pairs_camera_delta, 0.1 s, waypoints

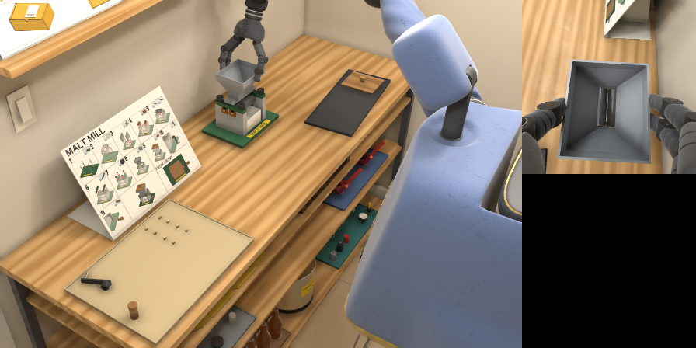R -69 -358 2156, -24 93 29, -83 -35 43, 110, tips 0 -69 177, 15 63 178, -15 63 178. Base. Camera 1297, 1 -78 -63

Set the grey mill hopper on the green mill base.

position x=-1 y=+7 z=+5 rotation rx=+0.3 ry=-0.2 rz=-0.3 grip=-14 thumb thumb_x=+0 thumb_y=+28 thumb_z=+0 index index_x=+0 index_y=-21 index_z=-1 middle middle_x=+0 middle_y=-22 middle_z=-1 | base forward=+0 left=+1 turn_left=+0.0
